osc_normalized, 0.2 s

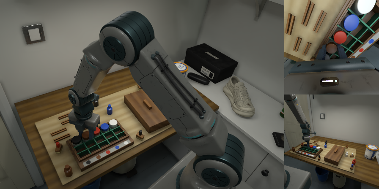R 526 134 58, 0 0 -100, -85 -53 0, 35. Base. Camera -8 389 787, 52 -55 -65, -67 -74 9

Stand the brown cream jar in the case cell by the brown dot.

[0.000, 0.001, 0.000, -0.013, -0.003, 0.000, 0.18, 0.000, 0.000, 0.000]
